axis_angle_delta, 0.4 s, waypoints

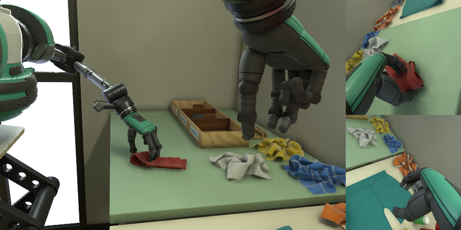R 503 -380 278, -1 1 -100, 89 45 0, 49, tips 15 15 125, 23 79 126, 6 79 126, -10 40 66, -22 39 59. L 409 123 21, 8 -8 -99, -74 66 -12, 46, tips 15 -18 124, 24 -79 125, 6 -79 125, -10 -40 65, -21 -39 58. Base. Camera 312 -685 377, 22 94 -26, 98 -21 4

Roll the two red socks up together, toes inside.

right position: 0.0 0.0 0.0; rotation: -0.80 -0.56 -0.23 0.1; thumb: 0.0 0.0 0.0; middle: 0.0 0.0 0.0; ring: 0.0 0.0 0.0; little: 0.0 -0.1 -0.1
left position: 0.4 -0.3 -0.1; rotation: -0.47 -0.83 0.29 0.5; gripper: 2.4; thumb: 0.0 -1.8 -0.3; index: -0.1 1.0 -0.1; middle: 0.0 0.9 -0.1; ring: 0.0 0.0 -0.1; little: 0.0 0.0 -0.1
base: 0.0 0.0 0.0
